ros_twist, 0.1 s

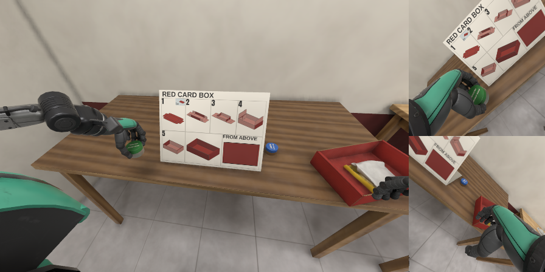R 401 -248 976, 1 -1 -100, 94 34 0, 72, tips 15 3 124, 21 90 125, 4 91 125, -12 91 121, -28 92 108. L 344 400 975, -1 -1 -100, -100 -9 1, 43, tips 15 -17 124, 21 -75 125, 4 -75 126, -12 -68 122, -28 -70 109. Base. Head 25 35. Camera 128 39 1317, 67 34 -65, 42 -91 -5

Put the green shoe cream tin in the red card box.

right_twist: {linear: {x: 0.000, y: 0.000, z: 0.000}, angular: {x: 0.00, y: 0.00, z: 0.00}}
right_gripper: {position: 0.072}
right_thumb: {thumb_x: 0.000, thumb_y: 0.000, thumb_z: 0.000}
right_index: {index_x: 0.000, index_y: 0.000, index_z: 0.000}
right_middle: {middle_x: 0.000, middle_y: 0.000, middle_z: 0.000}
right_ring: {ring_x: 0.000, ring_y: 0.000, ring_z: 0.000}
right_little: {little_x: 0.000, little_y: 0.000, little_z: 0.000}
left_twist: {linear: {x: 0.000, y: 0.000, z: 0.000}, angular: {x: 0.00, y: 0.00, z: 0.00}}
left_gripper: {position: 0.028}
left_thumb: {thumb_x: 0.000, thumb_y: 0.000, thumb_z: 0.000}
left_index: {index_x: 0.000, index_y: 0.000, index_z: 0.000}
left_middle: {middle_x: 0.000, middle_y: 0.000, middle_z: 0.000}
left_ring: {ring_x: 0.000, ring_y: 0.000, ring_z: 0.000}
left_little: {little_x: 0.000, little_y: 0.000, little_z: 0.000}
cmd_vel: {linear: {x: 0.073, y: -0.236}, angular: {z: 0.20}}
head: {pan: 0.00, tilt: 0.00}
